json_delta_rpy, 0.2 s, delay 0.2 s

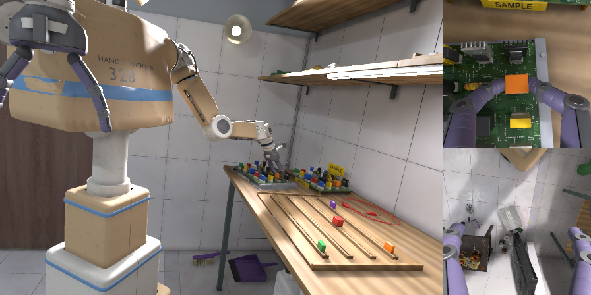R 240 -344 1139, 0 0 -100, 77 64 0, 126, tips 0 -74 146, 0 74 147. L 377 677 857, 35 39 -85, 75 -66 0, 21, tips 0 19 145, 0 -19 146. Base. Camera 626 -602 1204, -40 90 -19, 90 42 11

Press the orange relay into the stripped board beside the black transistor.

{"right": {"position": {"x": 0.2, "y": 0.4, "z": 0.1}}, "left": {"position": {"x": 0.0, "y": 0.3, "z": 1.3}, "grip": 0.05}}
